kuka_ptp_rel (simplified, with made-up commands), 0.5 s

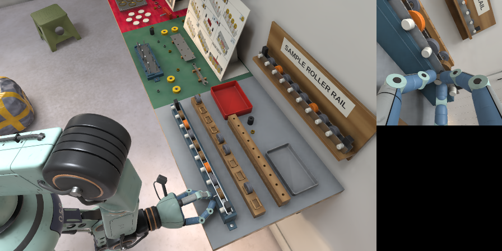R joints 30 58 129 -29 -95 57, 484 -171 59, 99 -1 -16, 6 -87 49, 10, tips 0 -14 144, 9 5 143, -11 11 145. Torso joints 272. Base. Camera 363 -402 778, 19 55 -81, 92 -39 -5

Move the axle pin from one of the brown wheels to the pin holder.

GRIP(15.6)
SET_thumb({thumb_x 0.0, thumb_y -1.6, thumb_z 0.1})
SET_index({index_x 1.6, index_y 1.6, index_z 0.3})
SET_middle({middle_x -1.5, middle_y 0.8, middle_z 0.4})
